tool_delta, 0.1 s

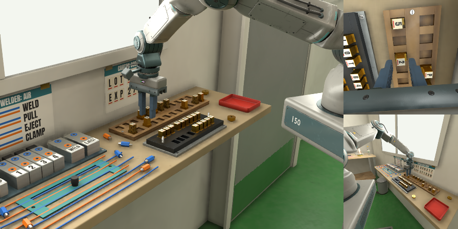R -60 511 1282, 0 100 0, -81 0 59, 29. Base. Camera 1329, 1 37 93, 100 -3 0

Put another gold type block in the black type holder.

R500501519500499500500 B500500500
